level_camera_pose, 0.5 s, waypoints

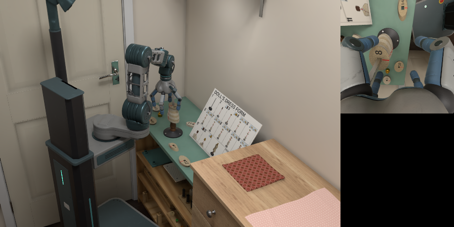R -19 1113 1993, 0 100 1, -96 0 29, 114, tips 0 -68 158, 66 0 158, 0 65 158, -71 0 158. Base. Camera 1300, 0 50 86, 100 0 0
R495778748500600501404500529114t500500500i500500500m500500500r500500500 B500500500

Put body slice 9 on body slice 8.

R493777728500600501405500530080t500517500i485500500m500484500r521500500
